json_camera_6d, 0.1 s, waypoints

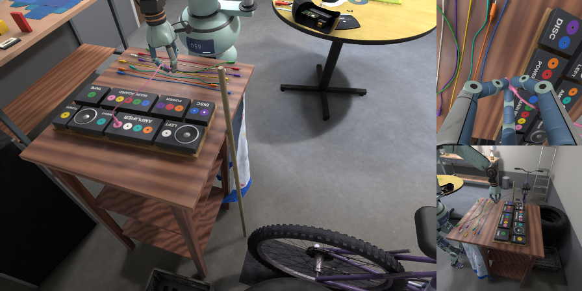R -157 -258 860, 14 68 72, -44 69 -57, 5, tips 0 -9 143, 11 5 145, -10 5 145. Base. Camera 1478, -5 -63 -77
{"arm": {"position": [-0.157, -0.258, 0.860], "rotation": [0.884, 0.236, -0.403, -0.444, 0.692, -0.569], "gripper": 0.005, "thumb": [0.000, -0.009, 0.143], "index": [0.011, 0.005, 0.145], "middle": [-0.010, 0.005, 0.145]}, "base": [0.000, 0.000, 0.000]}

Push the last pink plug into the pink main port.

{"arm": {"position": [-0.247, -0.246, 0.843], "rotation": [0.958, 0.062, -0.280, -0.259, 0.607, -0.751], "gripper": 0.003, "thumb": [0.000, -0.004, 0.140], "index": [-0.012, 0.000, 0.131], "middle": [0.013, -0.001, 0.131]}, "base": [0.000, 0.001, 0.000]}
